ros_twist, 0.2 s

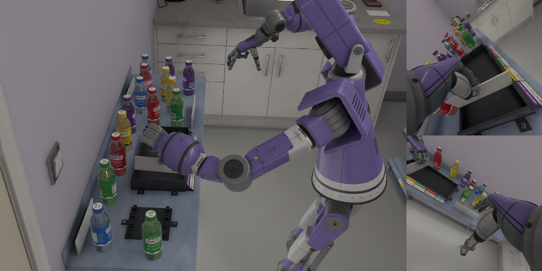R 421 -238 267, 0 0 -100, 94 34 0, 96, tips 15 -12 123, 24 105 124, 6 106 125, -10 40 66. L 547 247 87, 5 -7 -100, -45 89 -9, 0, tips 15 -39 124, 24 -53 126, 6 -54 125, -10 -43 55. Base. Camera -90 1334 1082, 33 -75 -58, -91 -42 3

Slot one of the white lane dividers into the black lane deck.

right_twist: {linear: {x: 0.000, y: 0.000, z: 0.000}, angular: {x: 0.00, y: 0.00, z: 0.00}}
right_gripper: {position: 0.096}
right_thumb: {thumb_x: 0.000, thumb_y: 0.000, thumb_z: 0.000}
right_index: {index_x: 0.000, index_y: 0.000, index_z: 0.000}
right_middle: {middle_x: 0.000, middle_y: 0.000, middle_z: 0.000}
right_ring: {ring_x: 0.000, ring_y: 0.000, ring_z: 0.000}
left_twist: {linear: {x: 0.007, y: 0.000, z: -0.034}, angular: {x: -0.05, y: 0.04, z: 0.00}}
left_gripper: {position: 0.000}
left_thumb: {thumb_x: 0.000, thumb_y: 0.000, thumb_z: 0.000}
left_index: {index_x: 0.000, index_y: 0.000, index_z: 0.000}
left_middle: {middle_x: 0.000, middle_y: 0.000, middle_z: 0.000}
left_ring: {ring_x: 0.000, ring_y: 0.000, ring_z: 0.000}
cmd_vel: {linear: {x: 0.000, y: 0.000}, angular: {z: 0.00}}
